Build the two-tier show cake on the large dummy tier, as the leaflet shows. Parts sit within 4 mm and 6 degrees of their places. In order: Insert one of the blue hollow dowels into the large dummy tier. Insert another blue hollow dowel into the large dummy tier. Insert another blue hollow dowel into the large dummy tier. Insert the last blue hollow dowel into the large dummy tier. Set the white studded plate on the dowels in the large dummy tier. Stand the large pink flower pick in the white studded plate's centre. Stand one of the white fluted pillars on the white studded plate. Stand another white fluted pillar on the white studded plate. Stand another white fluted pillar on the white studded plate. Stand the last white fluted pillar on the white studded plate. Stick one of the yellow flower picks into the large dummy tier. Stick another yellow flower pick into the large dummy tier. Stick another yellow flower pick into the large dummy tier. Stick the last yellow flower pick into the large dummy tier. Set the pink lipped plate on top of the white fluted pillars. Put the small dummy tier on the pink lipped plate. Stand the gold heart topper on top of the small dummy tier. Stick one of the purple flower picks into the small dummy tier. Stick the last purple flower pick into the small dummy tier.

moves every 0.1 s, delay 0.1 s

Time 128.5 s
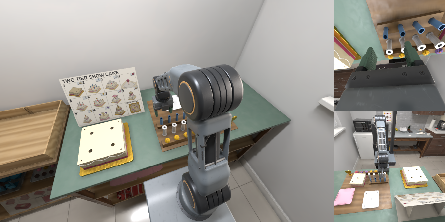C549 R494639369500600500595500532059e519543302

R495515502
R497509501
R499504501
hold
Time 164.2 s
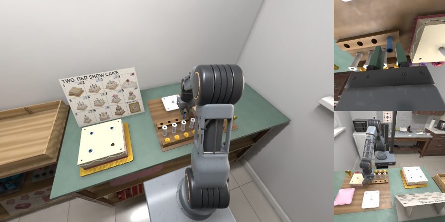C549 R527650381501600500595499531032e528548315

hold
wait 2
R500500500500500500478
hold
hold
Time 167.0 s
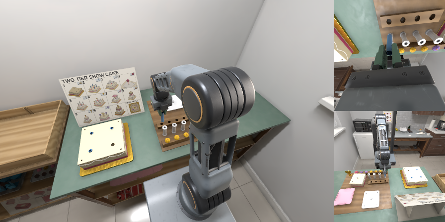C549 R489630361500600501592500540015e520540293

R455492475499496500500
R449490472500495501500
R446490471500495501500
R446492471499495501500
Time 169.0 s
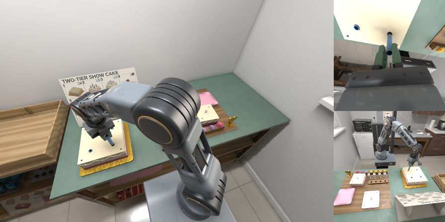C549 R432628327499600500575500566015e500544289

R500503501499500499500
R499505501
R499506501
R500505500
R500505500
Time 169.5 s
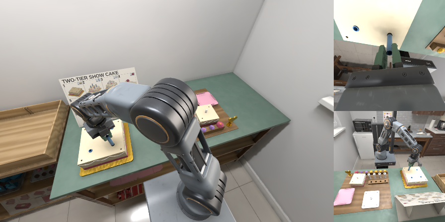C549 R431630327500600500575500566015e499545290

R500506500
R500505500
hold
hold
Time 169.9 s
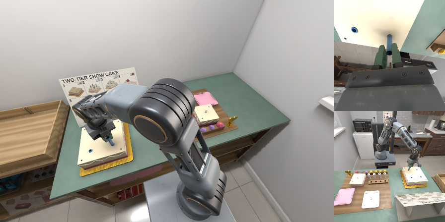C549 R431632327500600500575500566015e498546291

hold
R500507500
R500516500500501500500
R500523500
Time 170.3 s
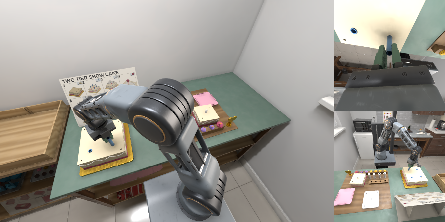C549 R431637327500600500576500565015e497546291

R500526500
R501525500
R500520501
R500514500
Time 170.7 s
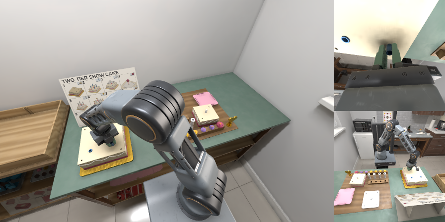C549 R431647327500600499576500565015e493549294

R500508500
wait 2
R500500500
hold
R500500500500500500517
hold
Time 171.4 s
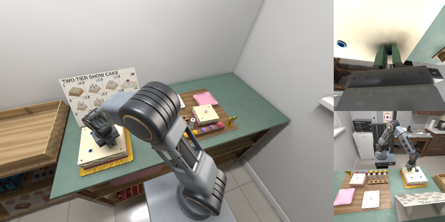C549 R431649327500600500576500565015e492550294

hold
hold
hold
hold
R501499500
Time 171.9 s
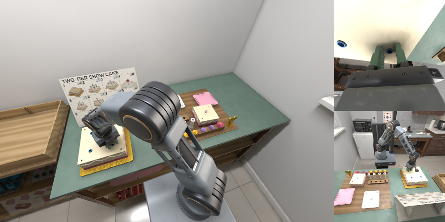C549 R431648327500600500576500565032e492550294

R501494500
R500489500
R500485501500501500500
R501483502500503500500
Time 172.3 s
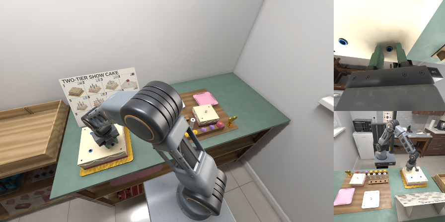C549 R431645327500600500576500565032e494548293

R500488502500504500500
R501495503500504499500
R509501513500503500500
R520504524500503500500
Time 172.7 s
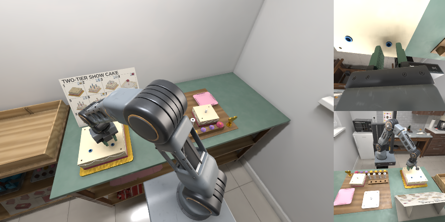C549 R432641329500600500579500561032e496548294

R530506535500502500500
R537507542500501500500
R542506546500501500500
R543505547501502500500
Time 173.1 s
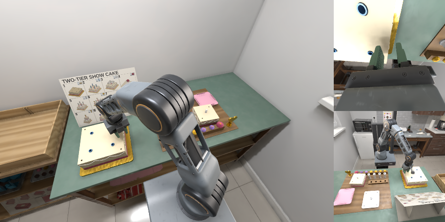C549 R446644345500600499581501559032e500548300

R542505546
R542505546
R543505547500501500500
R543505547
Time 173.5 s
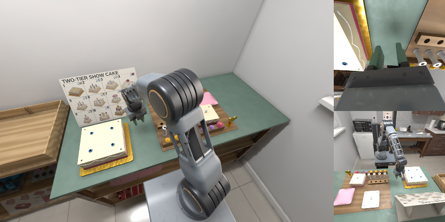C549 R465646365500600500582500557032e506550309

R542505547
R542504547501501499500
R542505547
R542505546501501500500
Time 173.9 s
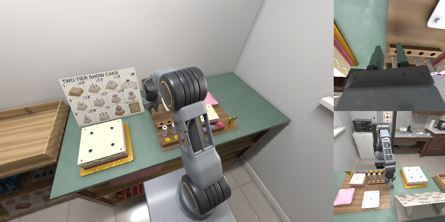C549 R486648388500600500583500556032e511555321

R542506546500501500500
R540507546
R536508543501501499500
R531508537
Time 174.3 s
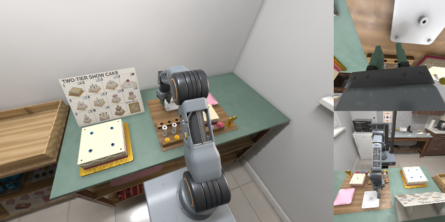C549 R501650406500600499584501555032e518565333

R524508530
R516509523
R508509514500501500500
R502507507
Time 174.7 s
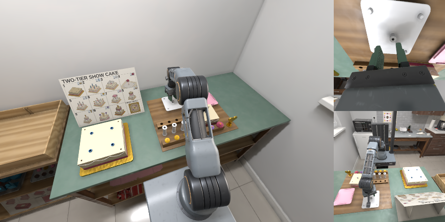C549 R511654418500600500584500554032e521574340

R500504503
hold
hold
R499508502501500500503
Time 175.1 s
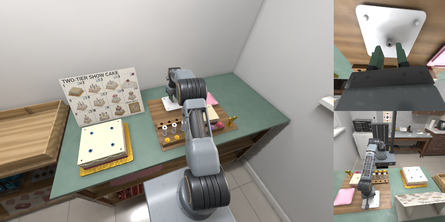C549 R511656419500600500585500553032e521575341

R499515503
R499518502
R500516501
R500512500501500500503
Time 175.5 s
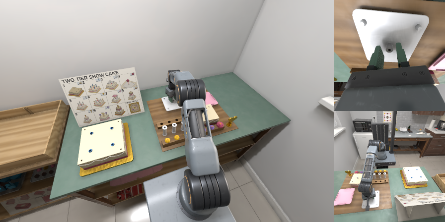C549 R511663420500600500585500553035e520579343

R500507500
R500503500
hold
hold
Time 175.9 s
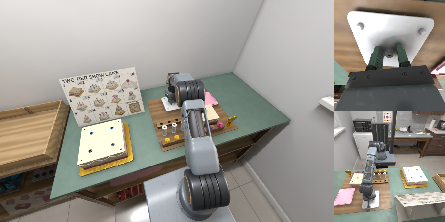C549 R511665420500600501585499553035e520580343

hold
R500500500500500500477
hold
hold
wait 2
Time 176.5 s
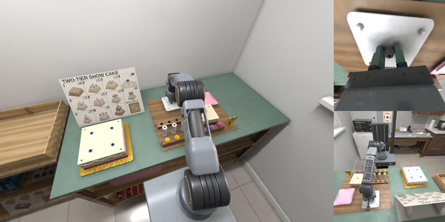C549 R511665420500600501585499553017e520580343

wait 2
R500500500500500500494
R500497500
R500491500
R499486497
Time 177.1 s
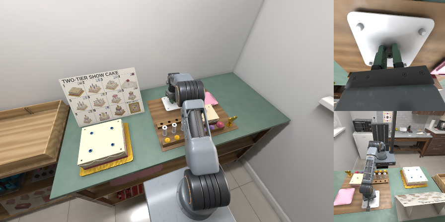C549 R511664420500600501585499553017e520579342

R496483493
R493483490
R492484488
R491487486499499501500
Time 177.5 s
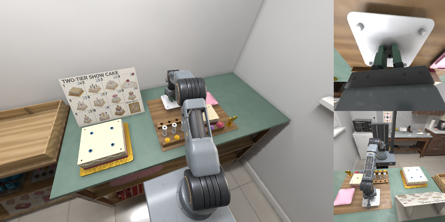C549 R509657417500600502584499553017e519572338

R490491485
R482493479
R470491470
R461488463
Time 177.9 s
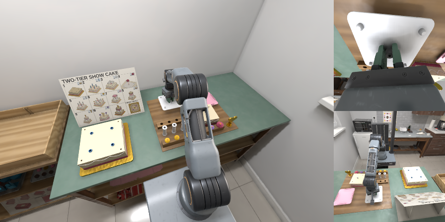C549 R500652406499600501584500554017e516564332

R457488460
R456488459
R455488460
R457488462
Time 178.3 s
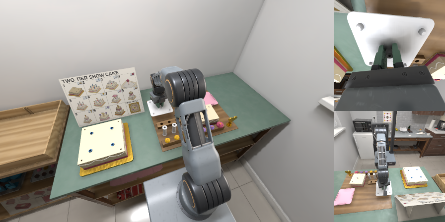C549 R483648390500600501584500554017e509556320

R461489465499499500500
R466491470
R472493476
R478494481
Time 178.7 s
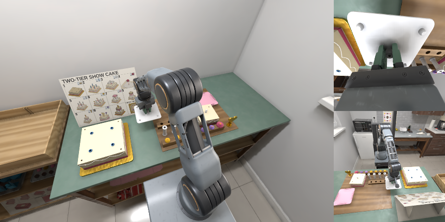C549 R467644376500600501584500555017e505552312

R484495486
R482495485
R475494478
R467492470
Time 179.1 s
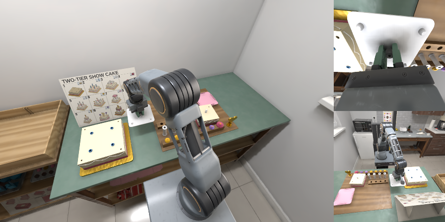C549 R458641368499600500584500555017e502551308

R460491465
R459491464
R463493467
R469496472
